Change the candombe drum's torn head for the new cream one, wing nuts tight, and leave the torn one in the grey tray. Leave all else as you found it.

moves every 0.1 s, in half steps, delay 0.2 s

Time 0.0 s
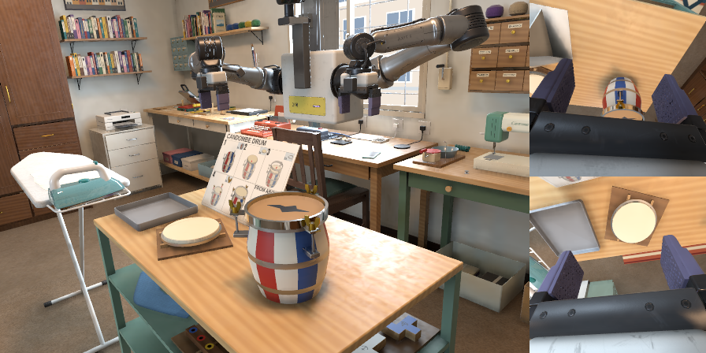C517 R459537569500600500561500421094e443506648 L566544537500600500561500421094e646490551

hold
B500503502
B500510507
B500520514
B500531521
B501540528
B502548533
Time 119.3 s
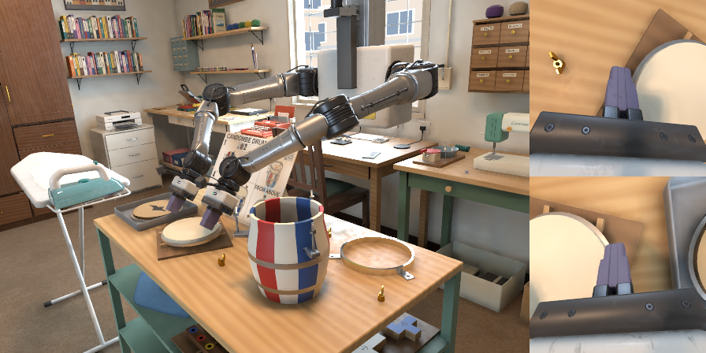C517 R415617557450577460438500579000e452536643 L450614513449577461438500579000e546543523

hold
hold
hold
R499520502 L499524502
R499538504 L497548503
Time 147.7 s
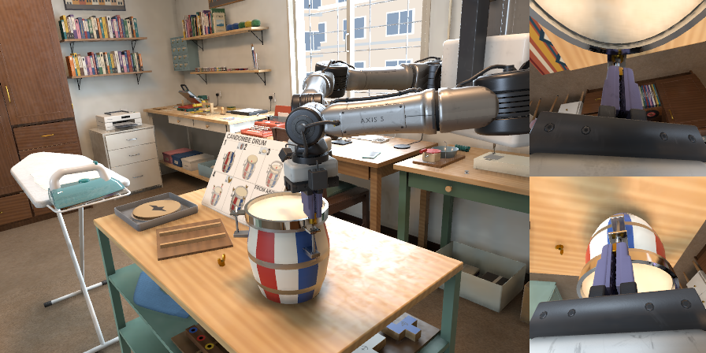C517 R524578486501600500582499443003e550520563 L519578435501600501597499524003e596524410

R500510500 L500510500
R500510500 L500508500
hold
L500502500
hold
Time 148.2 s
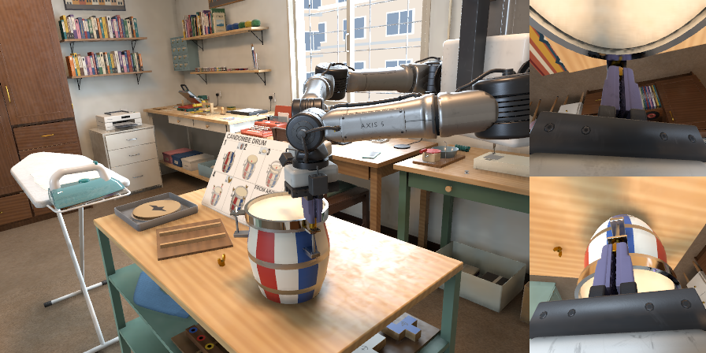C517 R524580486501600500582499443003e550521562 L519580435500600501597499524003e596525410

hold
R498500501500546500500 L500502500500548500500
R498500501500594500500 L500502500500596500500e498500501
R498500501500610500500 L500502500500612500500
R500500500500612500500 L502502499500614500500
R500500500500612500500e501488498 L502502499500614500500e499500498
R500500500500612500500 L501502498500614500500
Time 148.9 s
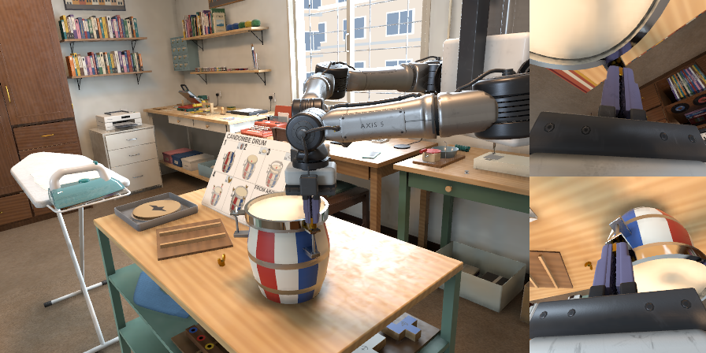C517 R524580486500600500530500405003e550520562 L519580435501600501590500457003e596526410

R500500500500610500500 L501502498500614500500
R500500500500610500500 L501502498500614500500
R500500500500612500500e503484495 L501502498500614500500e499500498
R499500498500612500500 L501502498502614499500
R499500498500610500500 L501502498502614499500
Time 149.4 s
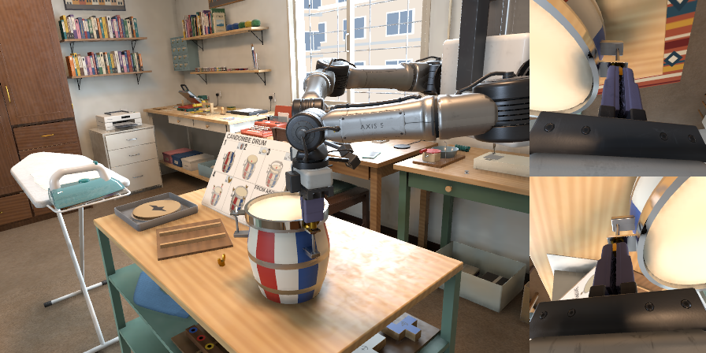C517 R524580486500600500440500420003e551518562 L519580435501600500515500401003e596526410

R499500498500610500500 L499502498500614500500e500498500
R499500498500612500500 L499502498501614502500
R499500498500612500500 L499502498502612501500
R499500498500610500500 L499502498502612499500
R499500498500610500500 L499502498502614499500e502500499
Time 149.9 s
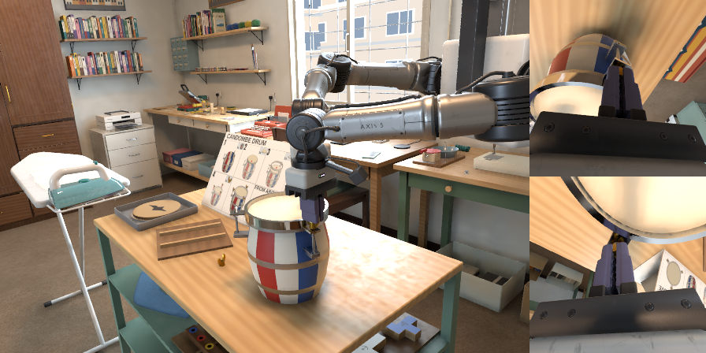C517 R524580486500600500401500514003e551514561 L519580435501600500419501441003e596526410

R500500500500612500500e504484493 L499502498502614501500
R500502500500612500540 L499502498502614501540
R498502501500610500540 L499502498502614499540
R498500501500602500540 L499502498502606499540e500500500
R498500501500566500540 L499502498502568499540
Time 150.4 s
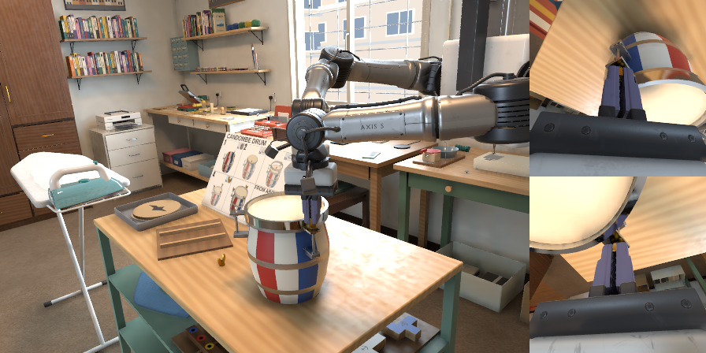C517 R524580486500600500474500597003e553509559 L519580435500600500415500553003e596527410

R499500498500518500540 L500498500502518499536
R502500499500456500532 L501498502500456500500
R502500499500406500500 L501500502500406500500
R500500500500386500500e497510505 L501500502500386500500e500496500
R500500500500384500500 L500500500499382498500
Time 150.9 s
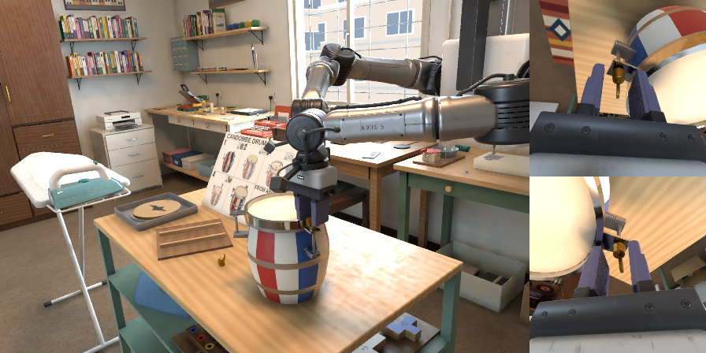C517 R524580486500600500499500600031e553509559 L519580435500600500432500573036e596527410

R500500500500382500500 L499498498499382498500
R501502502500382500500 L500500500500384500500e501496498
R500500500500384500500 L500500500498382501500
R500500500500384500500 L500500500498382499500
R498500501500382500500 L500500500500384500500e499496498
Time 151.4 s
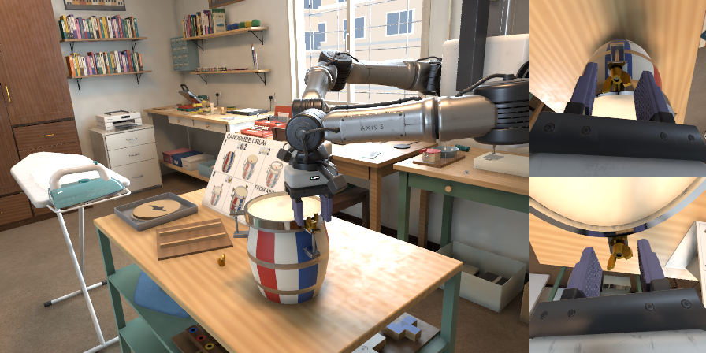C517 R524580486500600500410500543045e552513560 L519580435501600501404501472045e596527410

R500502500500382500460 L500502500500384500460
R499500498500382500460 L500500500500382500460
R500500500500384500460e498508501 L500500500500384500460e500498500
R500500500500384500500 L500500500499382498460
R500500500500392500500 L500500500499390498500
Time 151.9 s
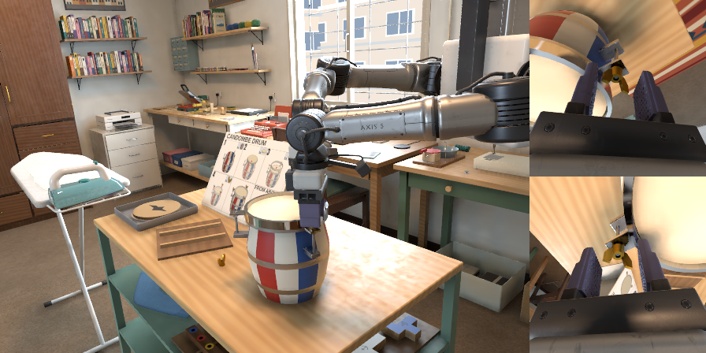C517 R524580486500600500422500437045e551517561 L519580435501600500484500401040e596527410

R500500500500434500462 L500500500498434501500
R500500500
R500500500500500500500 L499500498500502500500
R500500500500512500500 L499500498500514500500
R500500500500550500500 L499500498500550500500e499496498
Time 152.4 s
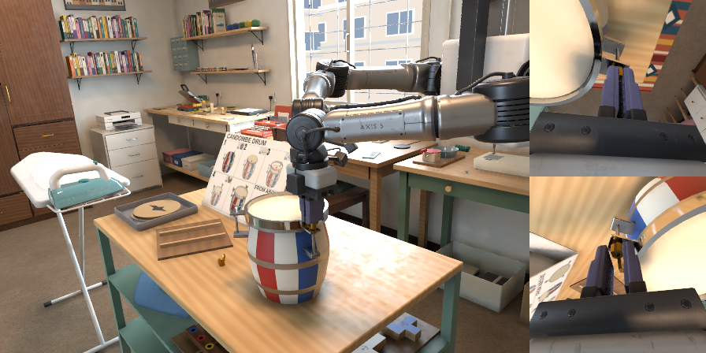C517 R524580486500600500484500401006e551519562 L519580435501600500555500416003e596526410

R500500500500590500500 L499500498502588499500
R500500500500608500500 L499500498500608500500e500498500
R500500500500614500500 L501500498500614500500
R500500500500616500500e503484495 L499500498500616500500
R500500500500616500500 L499500498502618499500
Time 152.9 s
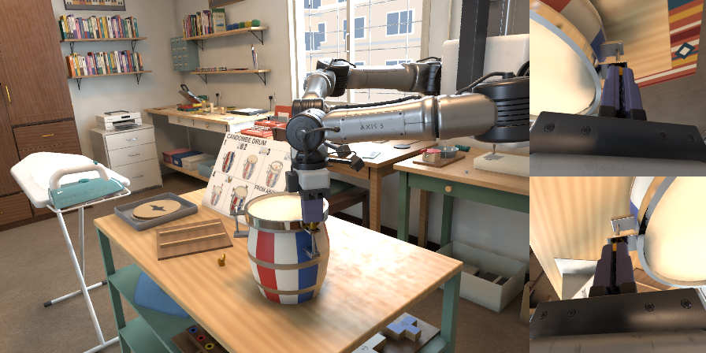C517 R524580486500600500425500434003e551517562 L519580435501600500489500401003e596526410

R500500500500616500500 L499500498502618499500e500498500
R500500500500618500500 L501500498501616502500
R498500501500618500500 L499500498501616502500
R498500501500616500500e504482493 L499500498502616499500e500500500
R498500501500616500500 L499500498502616499500
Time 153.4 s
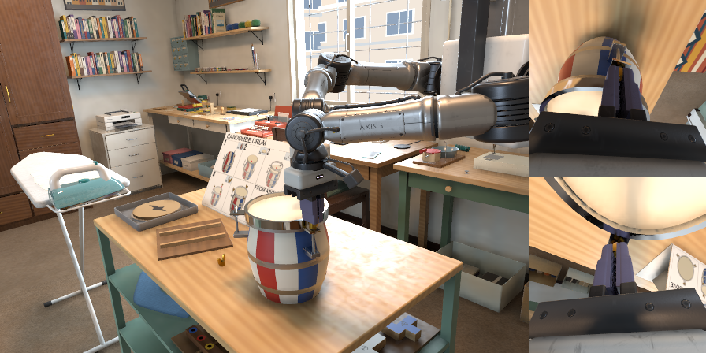C517 R524580486500600500404500528003e551514561 L519580435501600500410501456003e596527410

R498500501500616500540 L499500498502618499540
R498500501500616500540 L502500499502618499540e503498497
R498500501500610500540 L500500500502610499540
R500500500500570500537 L499500498502568499540
R502500499500518500500 L500500500502518499539
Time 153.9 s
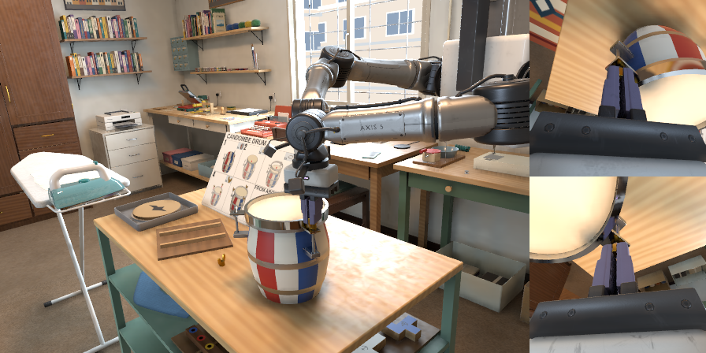C517 R524580486500600500493500600013e553509559 L519580435500600499428501569003e596527410

R502500499500456500500 L502500499502456499500
R500500500500406500500 L500498500500406500500
R500500500500386500500 L500500500499386498500e500494500
R500500500500382500500e497512503 L501500502499384498500
R500500500500382500500 L500498500500382500500
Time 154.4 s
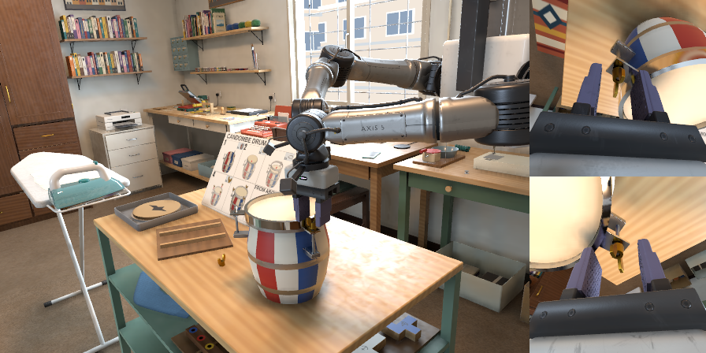C517 R524580486500600500478500598045e552510559 L519580435500600500418500557041e596528410

R499500498500382500500 L498500501498382501500
R498502501500384500500 L500502500499382498500
R501500502500384500500 L501500502500384500500e499496498
R500500500498382501500 L500500500498384501500
R500500500498382501460 L500500500499382498460
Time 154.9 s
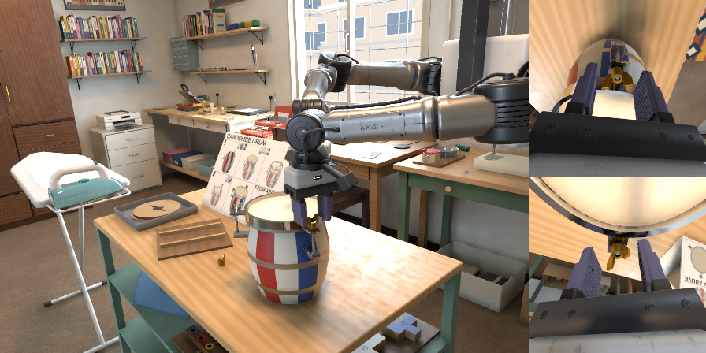C517 R524580486500600500401500512045e551515561 L519580435501600501419501441044e596526410

R500500500500382500460 L500500500499382498460e500498500
R500500500500384500460 L500500500498384501460
R499500498500384500500 L500500500498384501500
R500500500500390500500e499504498 L500500500500390500500e499494498
R500500500500432500462 L500500500500432500464
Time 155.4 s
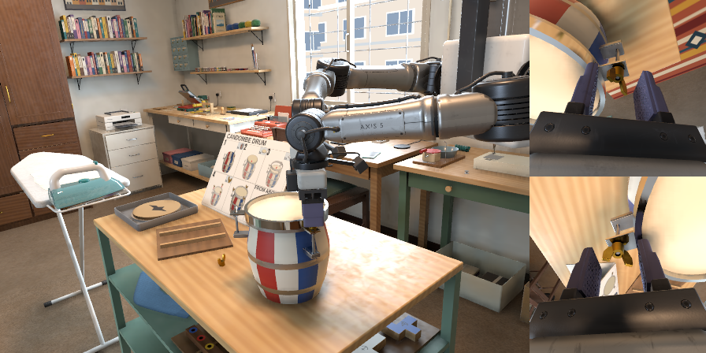C517 R524580486500600500446500416042e551519562 L519580435501600500517500401040e596526410

R500500500500476500500 L500500500500476500500
hold
hold
hold
hold
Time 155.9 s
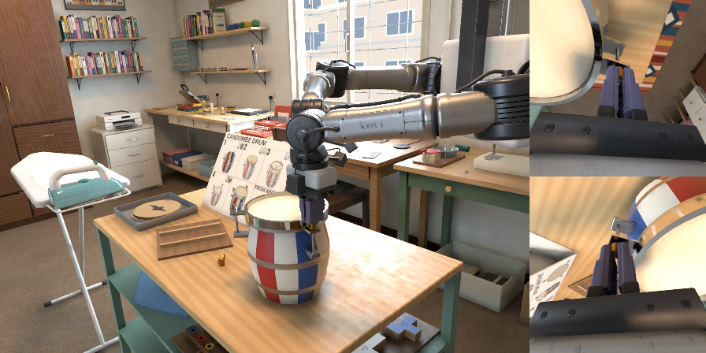C517 R524580486501600500486500401003e551519562 L519580435501600500556500417003e596525410

hold
R500500500500550500500 L500500500500550500500
R500500500500600500500 L500500500500600500500
R500500500500616500500 L500500500502614499500e500500500
R500500500500616500500 L500500500502616499500
R500500500500616500500 L500500500500618500500
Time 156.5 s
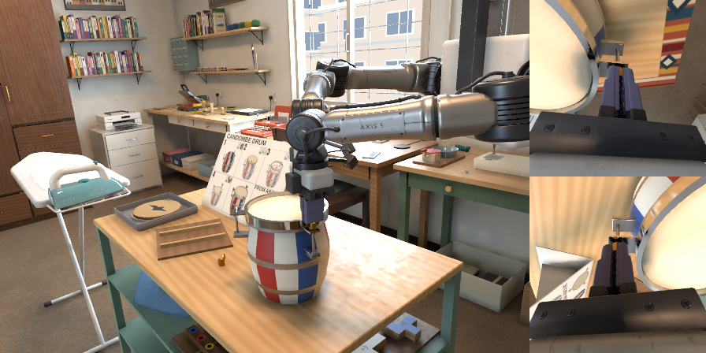C517 R524580486501600500450500413003e551518562 L519580435501600500521500402003e596526410

R500500500500616500500 L500500500500616500500e500500500
R500500500500616500500 L500500500502616499500
R498500501502618499500e505484494 L500500500502616499500
R498500501502618499500 L500500500502616499500
R500500500500616500500 L500500500502618501500e503502497
